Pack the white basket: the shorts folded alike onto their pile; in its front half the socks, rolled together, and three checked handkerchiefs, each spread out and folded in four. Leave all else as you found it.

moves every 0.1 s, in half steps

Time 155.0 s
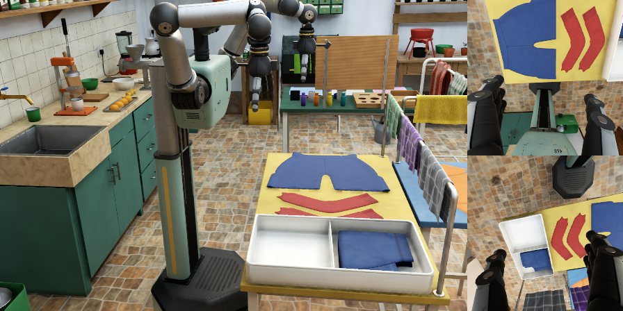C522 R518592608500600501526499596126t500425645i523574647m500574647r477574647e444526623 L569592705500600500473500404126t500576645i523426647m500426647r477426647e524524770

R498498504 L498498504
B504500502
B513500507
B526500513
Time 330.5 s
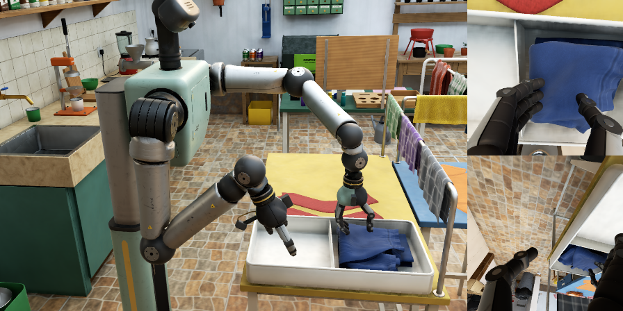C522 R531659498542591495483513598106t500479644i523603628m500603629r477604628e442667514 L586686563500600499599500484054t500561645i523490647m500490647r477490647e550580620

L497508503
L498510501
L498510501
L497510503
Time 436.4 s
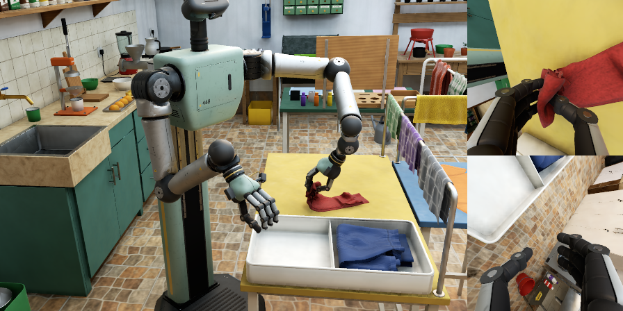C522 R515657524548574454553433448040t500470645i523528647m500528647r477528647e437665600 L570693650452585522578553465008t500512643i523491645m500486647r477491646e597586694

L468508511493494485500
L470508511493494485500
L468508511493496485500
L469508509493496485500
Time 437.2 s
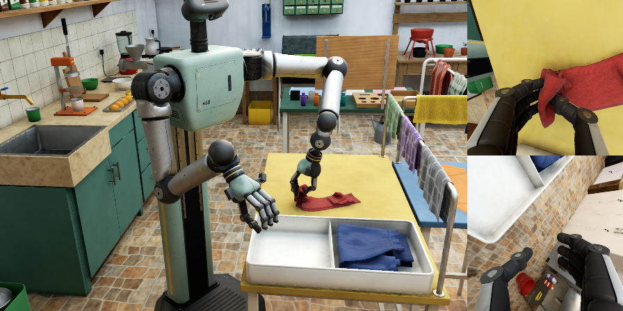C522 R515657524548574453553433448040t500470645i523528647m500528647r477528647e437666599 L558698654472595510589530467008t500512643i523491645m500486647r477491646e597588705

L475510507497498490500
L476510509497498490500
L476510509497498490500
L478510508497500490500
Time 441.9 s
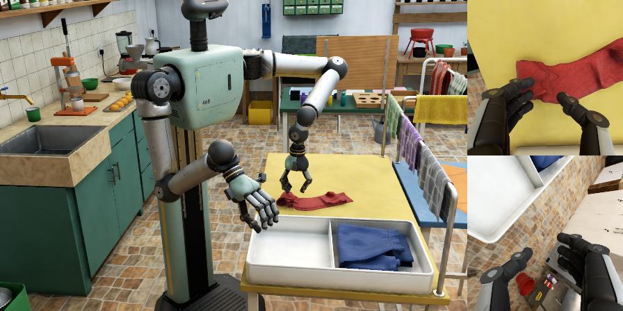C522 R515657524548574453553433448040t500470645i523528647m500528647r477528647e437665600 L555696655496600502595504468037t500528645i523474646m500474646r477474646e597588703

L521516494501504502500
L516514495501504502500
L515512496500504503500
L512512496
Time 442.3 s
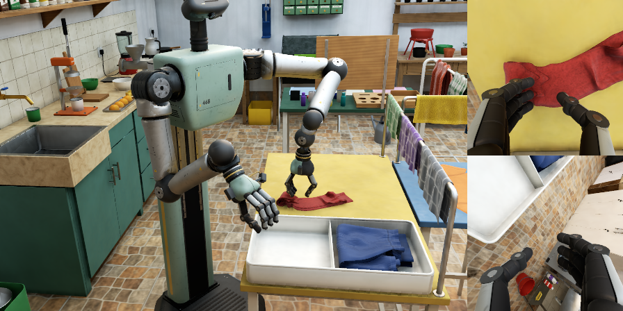C522 R515657524548574454553433448040t500470645i523528647m500528647r477528647e437665600 L559700653495600502593506465037t500528645i523474646m500474646r477474646e597589704

L509512495500504500500
L506512498500504500500
L503512500501504502500
L500512500
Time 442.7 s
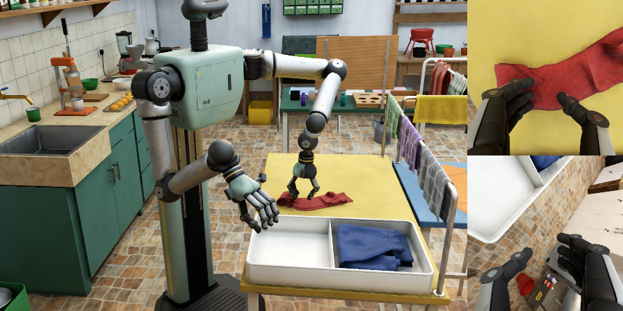C522 R515657524548574453553433448040t500470645i523528647m500528647r477528647e437665600 L561703653494600503592507462037t500528645i523474646m500474646r477474646e597590704

L497510500
L498510501
L498510501
L497508500
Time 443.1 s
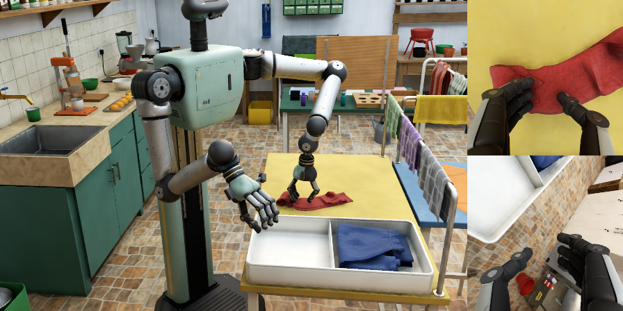C522 R515657524548574453553433448040t500470645i523528647m500528647r477528647e437665600 L561705653494600503592507462037t500528645i523474646m500474646r477474646e597592703

L497508500
L498504501
hold
hold
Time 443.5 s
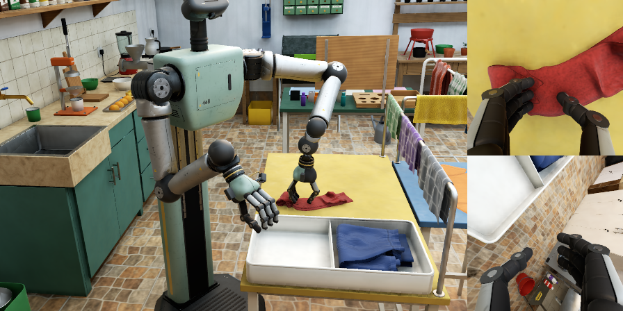C522 R515657524548574453553433448040t500470645i523528647m500528647r477528647e437665600 L561707653494600503592507462037t500528645i523474646m500474646r477474646e597592703

hold
L496500501t500504500i500495500m500496500r500495500
L494500502t500507500i500490500m500492500r500490500
L493498503499500498500t500511500i500485500m500489500r500485500
L493498503t500515500i500482500m500488500r500482500
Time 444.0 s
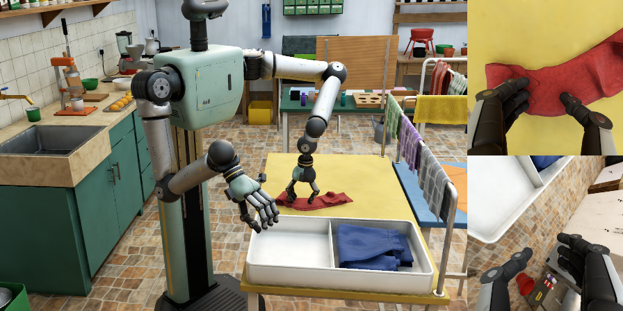C522 R515657524548574454553433448040t500470645i523528647m500528647r477528647e437665600 L560707653494600503592506462052t500535645i523463647m500466647r477463646e597592703

L491500502t500518500i500481499m500488500r500481499
L491500502t500515500i500481498m500488500r500489500
L491498502t500517500i500481498m500488500r500490500
L493498503t500515499i500492499m500491500r500496500
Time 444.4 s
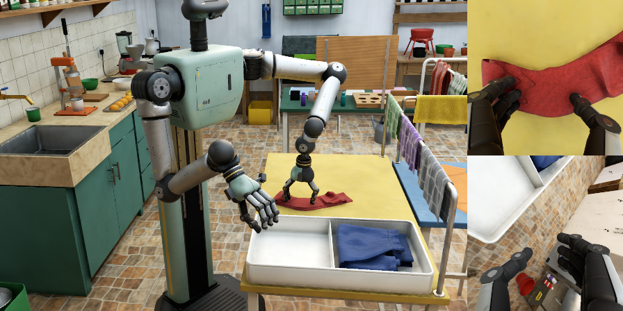C522 R515657524548574453553433448040t500470645i523528647m500528647r477528647e437665600 L559707653494600503592506462083t500552645i523441645m500452647r477448646e597593703

L494500502499500498500t500512499i500502501r500498500
L494500502i500507502
L493500503i500506501
L493500503t500501500i500504501
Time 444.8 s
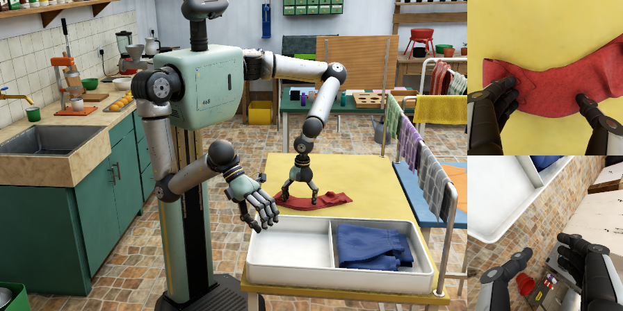C522 R515657524548574453553433448040t500470645i523528647m500528647r477528647e437665600 L558707654495600502592506462095t500561644i523446646m500449647r477447646e597593703

L491498502t500499500
L491498502t500494501m500501500r500502500
L493500503499500498500t500489501i500503500m500503500r500504500
L493500503t500486501i500504500m500505500r500506500
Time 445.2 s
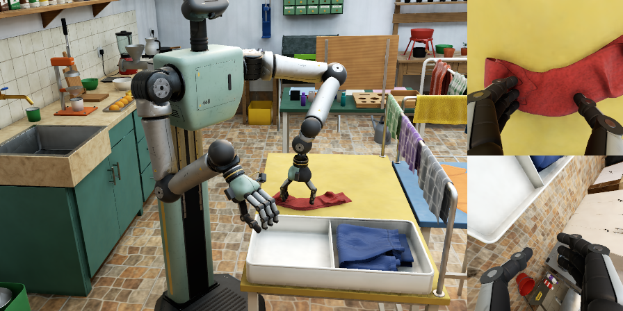C522 R515657524548574453553433448040t500470645i523528647m500528647r477528647e437665600 L556707654495600502592505462087t500555645i523448647m500450647r477450646e597594703

L493500503t500488501i500504500
L493500503t500493500m500503500
L493500503t500497500
L494500502500500497500
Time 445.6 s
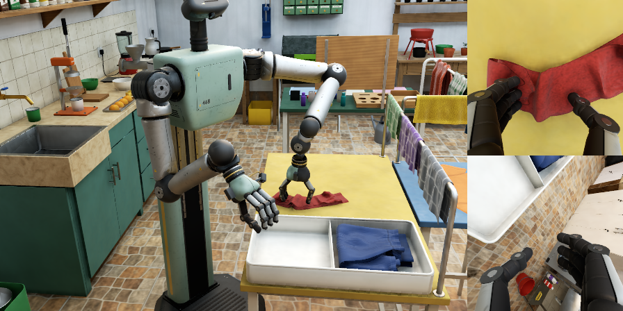C522 R515657524548574453553433448040t500470645i523528647m500528647r477528647e437665600 L555707655495600501592505462076t500547645i523451647m500454647r477453646e597594703

Li500501500m500501500r500501500
L497500500500500500500t500500499i500502500r500502500
Lm500501500
Lm500501500
hold
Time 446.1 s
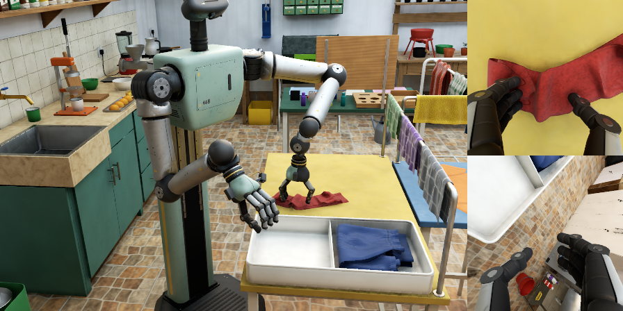C522 R515657524548574453553433448040t500470645i523528647m500528647r477528647e437665600 L555707655496600502592504462075t500548645i523453647m500456647r477455646e596594702

Lm500501500
Lt500500501
Li500502500m500501500r500502500
hold
Lm500501500
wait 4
L498486501e501488494
L498474501t500496500i500503500m500502500r500502500
L496474501499500498500t500493500i500504500m500504500r500504500
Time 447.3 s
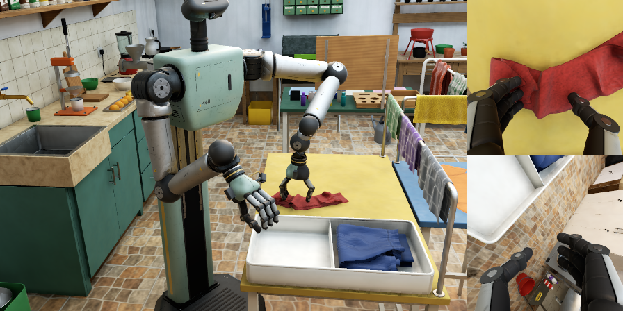C522 R515657524548575454553433448040t500470645i523528647m500528647r477528647e437665600 L555704655496600501592504462073t500547645i523454647m500456647r477456646e597592702

L493478503499500496500t500491499i500505500m500505500r500505500
L488480504498500494500t500500499i500501500m500501500r500501500
L481482505498500494500t500499500i500503500m500503500r500503500
L475486507498500494500t500497500i500506500m500506500r500506500
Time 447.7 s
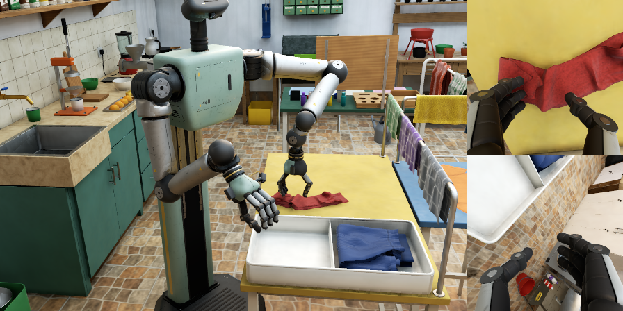C522 R515657524548574453553433448040t500470645i523528647m500528647r477528647e437665600 L553700656500600500593500462065t500542645i523458647m500460647r477459646e597590702

L470488511497500493500t500493500i500509500m500509500r500509500
L467488513497500493500t500490500i500511500m500511500r500511500
L466490512498500494500t500488500i500512500m500511500r500511500
L469492512498500494500t500490500i500505500m500505500r500505500
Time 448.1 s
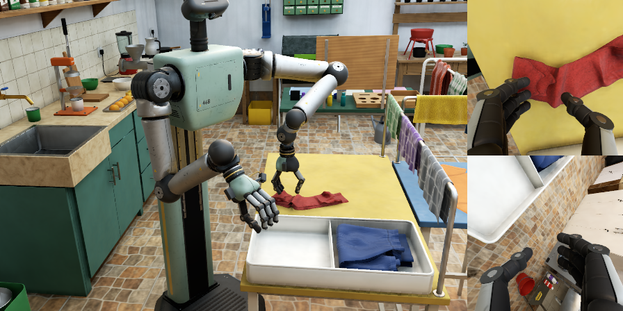C522 R515657524548574453553433448040t500470645i523528647m500528647r477528647e437665600 L547698658505600498592495462046t500534645i523469647m500471647r477470646e597592697

L472494513497500493500t500495500i500505500m500504500r500505500
L473494511498500491500t500499500i500501500m500501500r500500501
L473494511499500493500t500497500i500503500m500503500r500502500
L472494513498500494500t500499500i500501500m500501500e489506448
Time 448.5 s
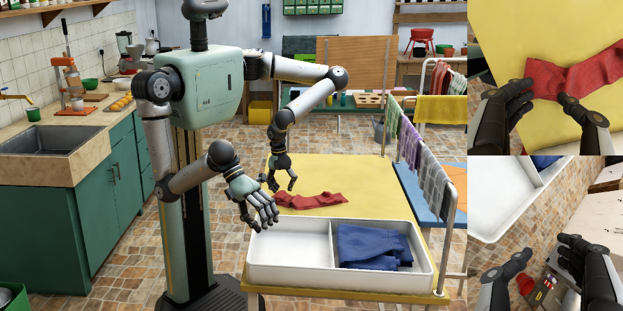C522 R515657524548574453553433448040t500470645i523528647m500528647r477528647e437665600 L541697660510599496592489462037t500529645i523472647m500474647r477473647e595595689

L472496513497500493500t500498500
L472498513498500491500t500495499i500503500m500503500r500503500
L474498513497500493500t500499500i500501500m500501500r500501500e477510426
L483498508i500501500m500499500
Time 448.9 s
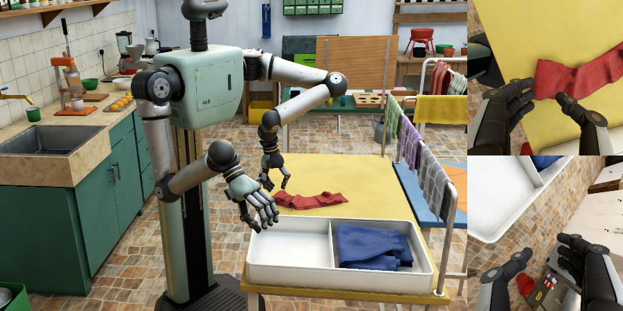C522 R515657524548574453553433448040t500470645i523528647m500528647r477528647e437665600 L536696663516599493591483463032t500526645i523475647m500476647r477476646e591597674

hold
Lm500499500
hold
hold
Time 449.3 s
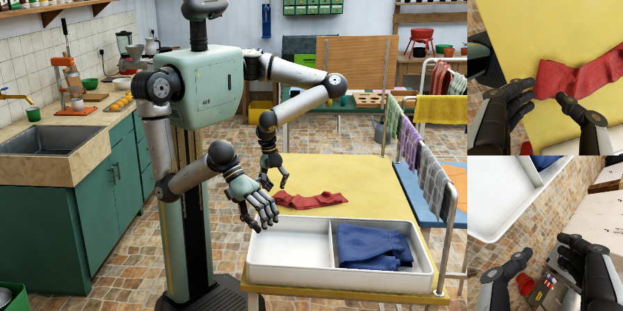C522 R515657524548574454553433448040t500470645i523528647m500528647r477528647e437665600 L535696663516598493591482463034t500527645i523475647m500475647r477475646e591597672

hold
L498498501
L500498503
L501498504 B500498500
L503498503 B500497501
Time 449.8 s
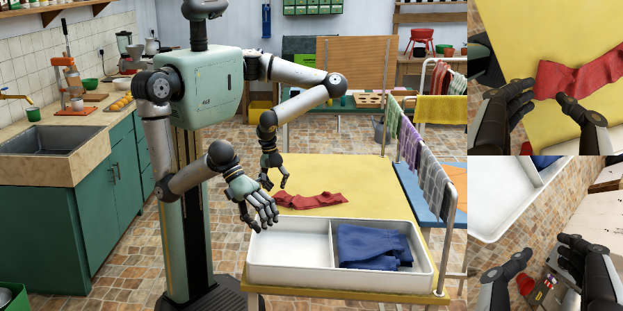C522 R515657523548574453553433448040t500470645i523528647m500528647r477528647e437665600 L535696663516598493591483463034t500527645i523475647m500475647r477475647e591597672

L503498503 B500496501
L504500505 B500496501
L505500506 B500495501
L506498508 B500494502
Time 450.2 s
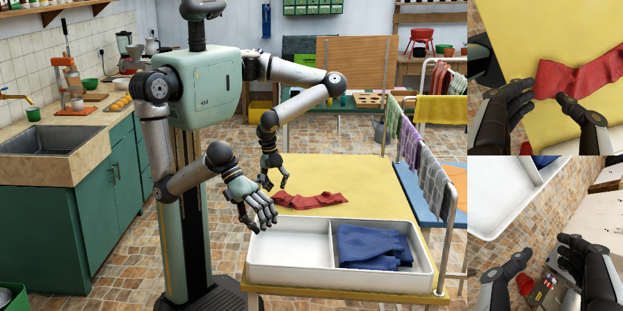C522 R514657522548574454554433448040t500470645i523528647m500528647r477528647e436665598 L535696663516598493591483463034t500527645i523475647m500475647r477475646e591597675

L508498509500502500500 B499493502
L508498509e507502538 B499493502
L508498509e510512551 B500492502
L509500511e508522565 B500491503
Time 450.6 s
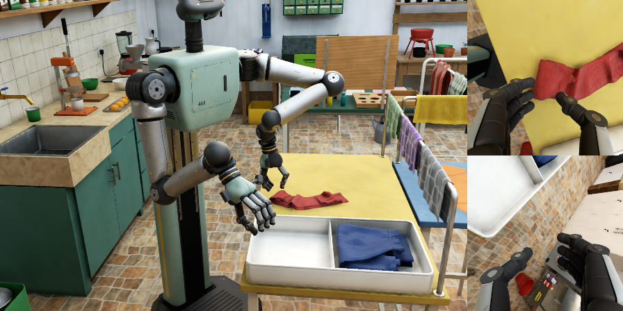C522 R512657520548574454554433449040t500470645i523528647m500528647r477528647e434665596 L535696663516598493591483463034t500527645i523475647m500475647r477475646e590597681

L514500512500502500500e504524576 B500490503
L514498512e500522577 B500490503
L513498513e498516571 B500489503
L514498514e496506565 B499488503
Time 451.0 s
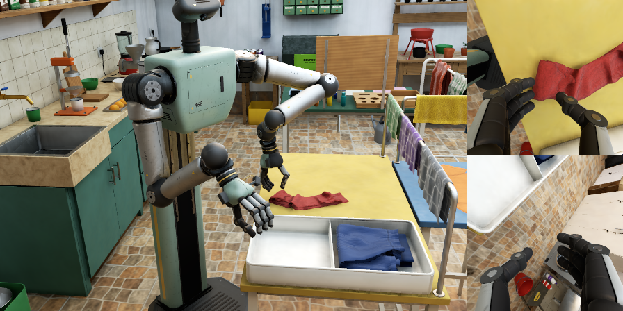C522 R511657518549574454554433449040t500470645i523528647m500528647r477528647e432665592 L535696663516599493591483463034t500527645i523475647m500475647r477475647e587602696

L514498514500502500500e496496559 B499488503
L517498515e496490559 B499487503
L517500515499502498500e495490555 B500487504
L518500516e492488557 B500486504
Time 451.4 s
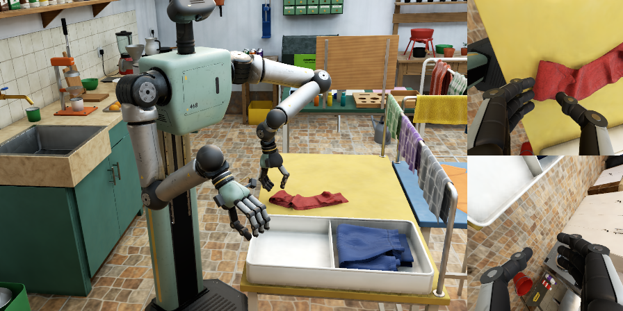C522 R508657514549574455555433450040t500470645i523528647m500528647r477528647e428665588 L536696664516598493591482463034t500527645i523475647m500475647r477475647e582601706

L518498516500502500500 B500486504
L518498516 B499485504
L519498518 B499485504
L519498518500502500500 B499484504
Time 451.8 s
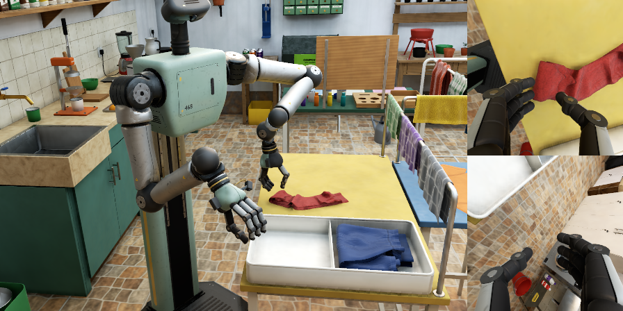C522 R505657510550574456556433450040t500470645i523528647m500528647r477528647e425665584 L536696664516598493591483463034t500527645i523475647m500475647r477475646e574597716

L521498517 B500484505
L521498517500502500500 B500484505
L522498518 B500483505
L522500518 B499483504
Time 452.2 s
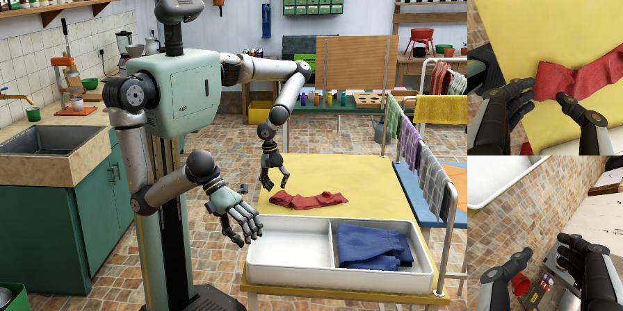C522 R503657506550575456556433451040t500470645i523528647m500528647r477528647e421665578 L536696664516599493591483463034t500527645i523475647m500475647r477475646e564594724

L521498519499502498500 B499483504
L521498519 B499483505
L522498518500502500500 B500483505
L525498518 B500483505
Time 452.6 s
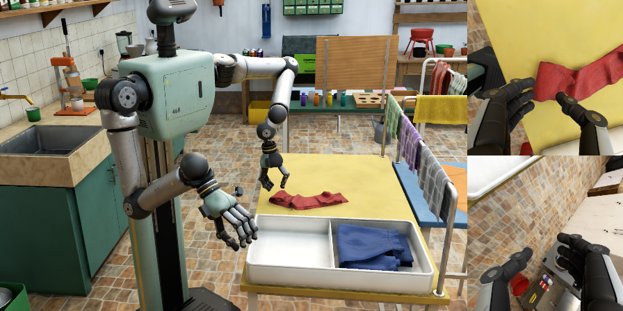C522 R499657501551574457557433452040t500470645i523528647m500528647r477528647e417665572 L536696664516598493591483463034t500527645i523475647m500475647r477475647e552590730

L524498517500502500500 B499483505
L522500518 B499483504
L522498521500502500500 B499483504
L519498518 B500484505
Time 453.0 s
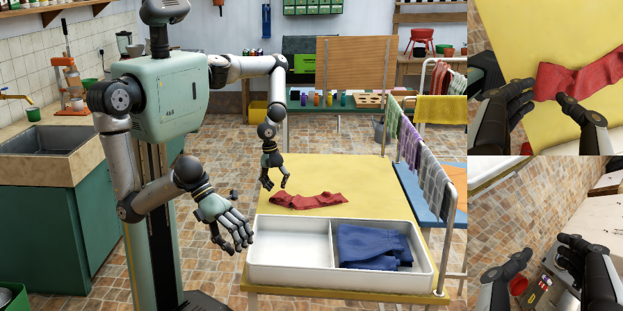C522 R496657497552574458558433453040t500470645i523528647m500528647r477528647e413665566 L536696664516599493591483463034t500527645i523475647m500475647r477475647e541588733

L521498517499502498500 B500484505
L522498518 B499483504
L522498518500502500500 B499484504
L519498518 B500484505
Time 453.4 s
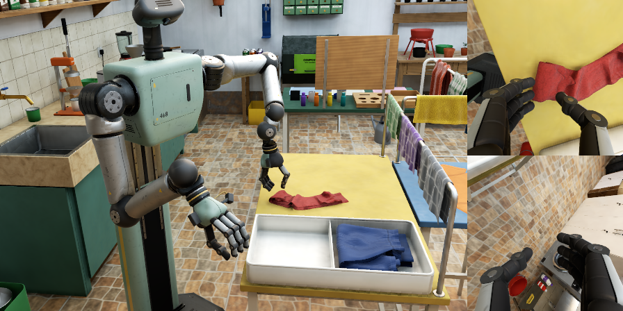C522 R494657492552574459558433454040t500470645i523528647m500528647r477528647e409665561 L536696664516598493591483463034t500527645i523475647m500475647r477475646e530585734

L519498518500502500500 B500484505
L520498515 B499485504
L520498515500502500500 B499486504
L518498516 B500486504
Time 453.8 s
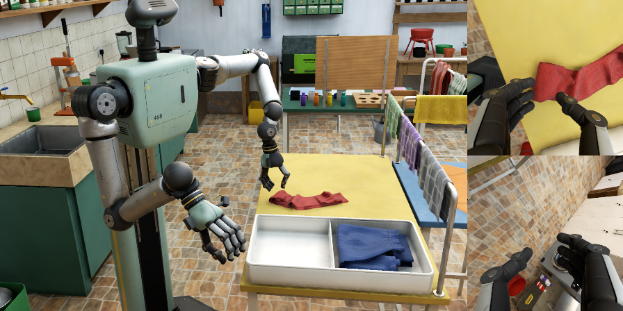C522 R491657488553574459559433455040t500470645i523528647m500528647r477528647e406665555 L536696664516599493591483463034t500527645i523475647m500475647r477475646e521584733

L517498517 B500486504
L517498515502502499500 B499486503
L516498513 B499487503
L513498513 B500488503
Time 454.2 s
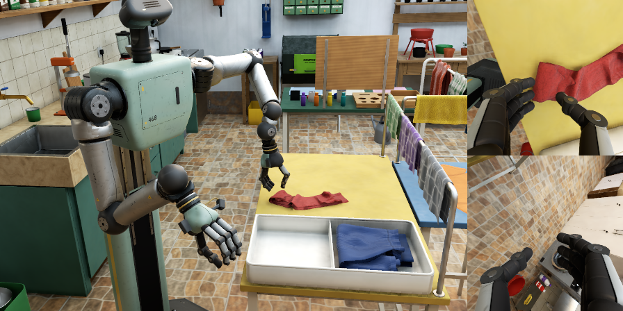C522 R489657484553574460559433455040t500470645i523528647m500528647r477528647e403665551 L536696664516599494591483463034t500527645i523475647m500475647r477475647e514583731

L514498514499502498500 B500489504
L516500513 B500489503
L513500510 B500489503
L510498510 B499490503
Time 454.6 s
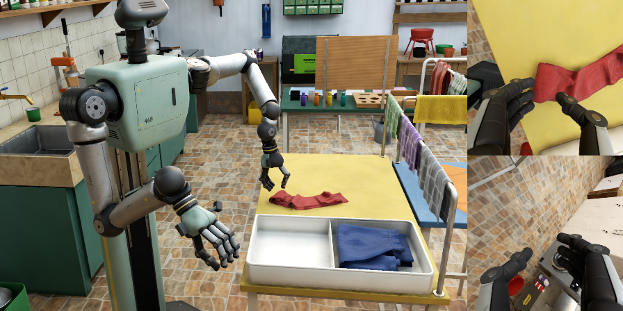C522 R488657481554574460560433456040t500470645i523528647m500528647r477528647e401665547 L536696664516598493591482463034t500527645i523475647m500475647r477475647e508582729

L509496508500502500500 B499491503
L509498508 B500492502
L510498510 B500493502
L508498507 B500494502
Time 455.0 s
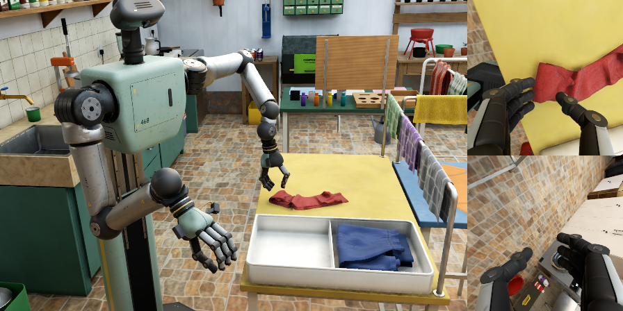C522 R486657479554574461560433456040t500470645i523528647m500528647r477528647e399665544 L536696664516598493591482463034t500527645i523475647m500475647r477475646e504582728

L505498506 B500494501
L505498506 B500494501
L503498503 B500496501
L501498502 B500497501
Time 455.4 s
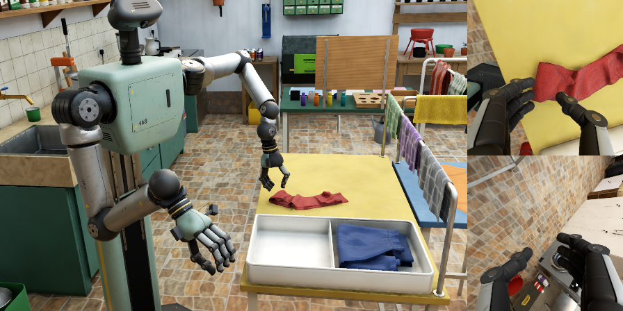C522 R485657477554574461560433456040t500470645i523528647m500528647r477528647e398665542 L536696664516598493591482463034t500527645i523475647m500475647r477475647e502581727

L503500503 B499497501
hold
hold
L496496501
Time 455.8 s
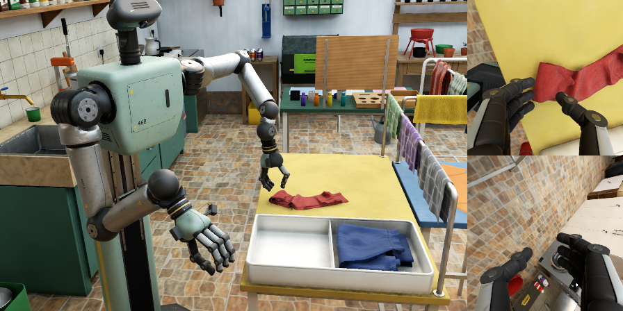C522 R485657477554574461560433456040t500470645i523528647m500528647r477528647e397665541 L536696664516598493591482463034t500527645i523475647m500475647r477475647e501581726

L498498501
hold
hold
hold
L497506500503506507500
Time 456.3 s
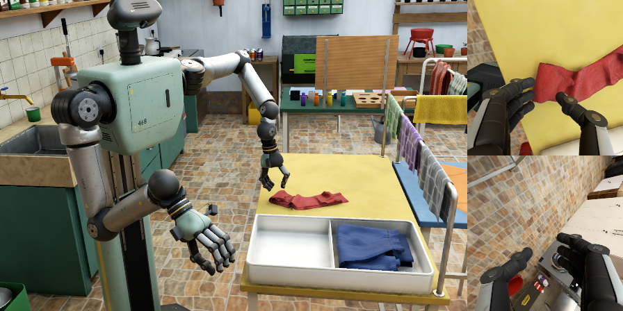C522 R485657477554574461560433456040t500470645i523528647m500528647r477528647e397665541 L536696664516598493591482463034t500527645i523475647m500475647r477475647e501581726

L497514500508512514500
L500516500510512515500
L500516500508512517500
L497516500508514517500
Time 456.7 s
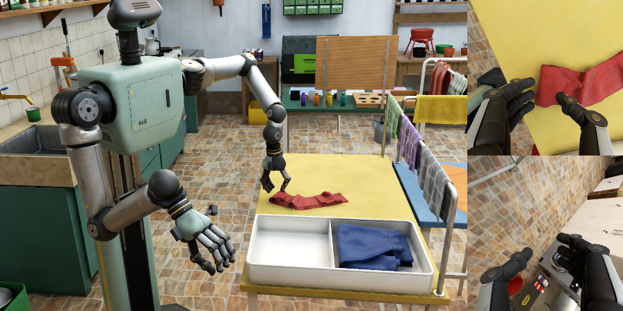C522 R485657477554575461560433456040t500470645i523528647m500528647r477528647e397665541 L536699665506600497589493456034t500527645i523475647m500475647r477475647e508584721

L496514501507512515500
L496508501505508509500
hold
hold
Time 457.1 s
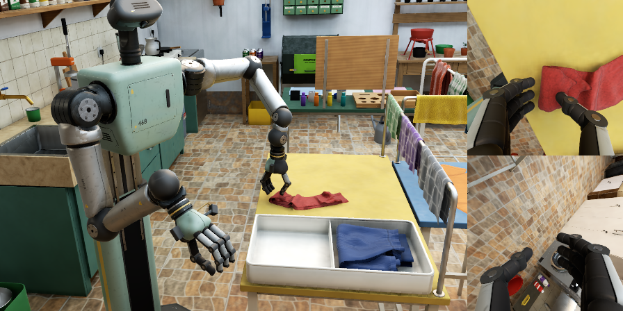C522 R485657477554574461560433456040t500470645i523528647m500528647r477528647e397665541 L536702665497600502586503449034t500527645i523475647m500475647r477475647e512586718

hold
L499500498
L499504498
L497506500
L497506500
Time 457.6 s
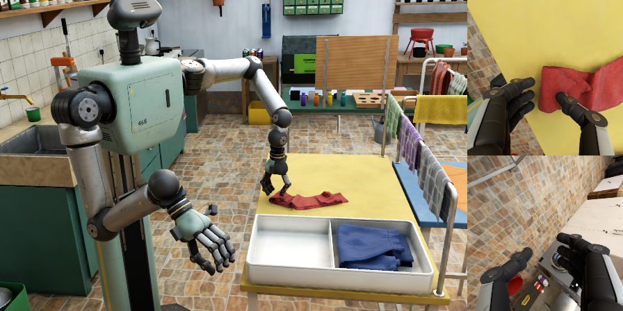C522 R485657477554574461560433456040t500470645i523528647m500528647r477528647e397665541 L536703665497600502586504449034t500527645i523475647m500475647r477475647e513586717

L497506500
L497506500
L497506500
L497508500
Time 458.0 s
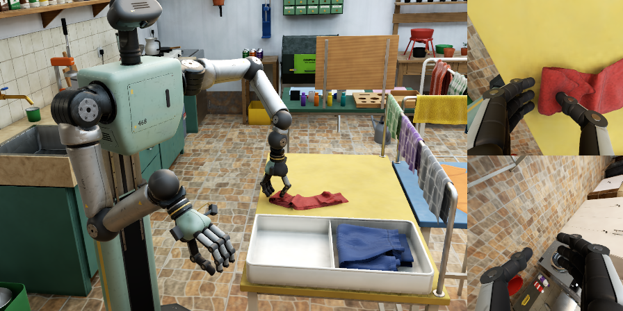C522 R485657477554574461560433456040t500470645i523528647m500528647r477528647e397665541 L536705665497600502586503449034t500527645i523475647m500475647r477475647e513587716

L497508500
L499506498
L500506500
L497498500
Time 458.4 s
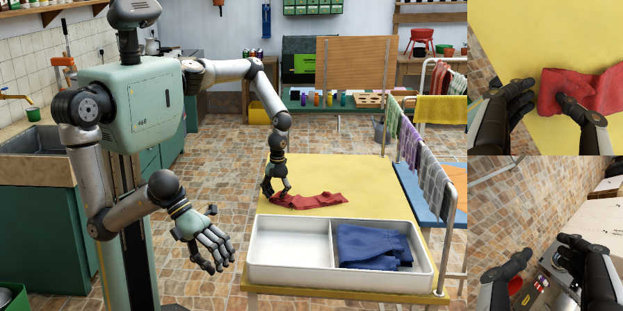C522 R485657477554574461560433456040t500470645i523528647m500528647r477528647e397665541 L536707665497600501586503449033t500526644i523475647m500475647r477475647e514587716

hold
Lt500502501
hold
hold
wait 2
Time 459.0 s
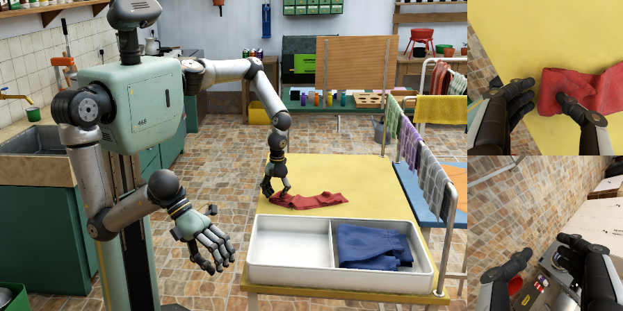C522 R485657477554574461560433456040t500470645i523528647m500528647r477528647e397665541 L536706665497600502586503449034t500527645i523475647m500475647r477475647e514587716

L493500498500498500500
L486500496
L481500495500498500500
L479500496501496502500t500501501
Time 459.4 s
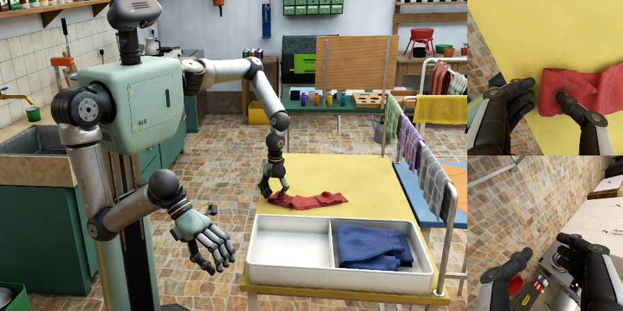C522 R485657477554574461560433456040t500470645i523528647m500528647r477528647e397665541 L534706664497600501587503450035t500527645i523475647m500475647r477475647e513587716

L479500496
L481500495500498500500
L481502495500498500500
L479502496501498502500
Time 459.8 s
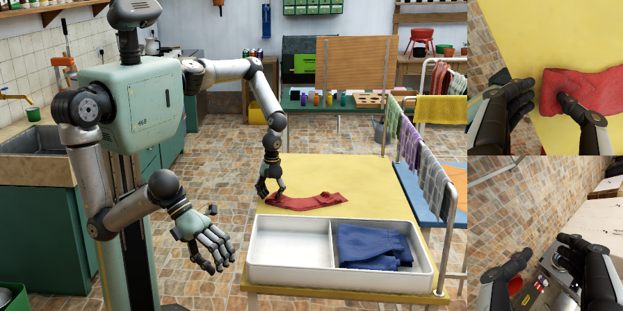C522 R485657477554574461560433456040t500470645i523528647m500528647r477528647e397665541 L530706663498600501588503452036t500528646i523475647m500475647r477475647e513587717

L476500496501496502500t500499500
L476500496
L479502496501498502500t500499499
L479502496501496502500
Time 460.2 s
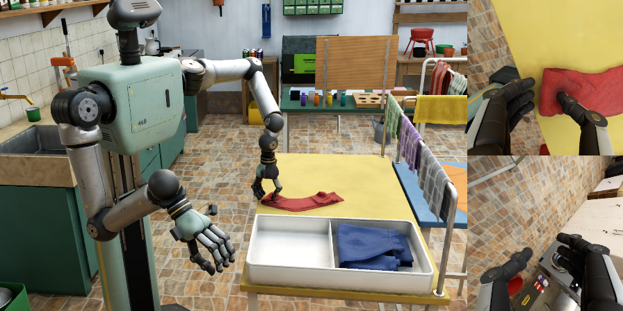C522 R485657477554574461560433456040t500470645i523528647m500528647r477528647e397665541 L526706662497600502589503454035t500528645i523475647m500475647r477475647e513587717

L479500496t500499499
L479500496500498500500
L479500496500498500500t500499500
L479500496501498502500
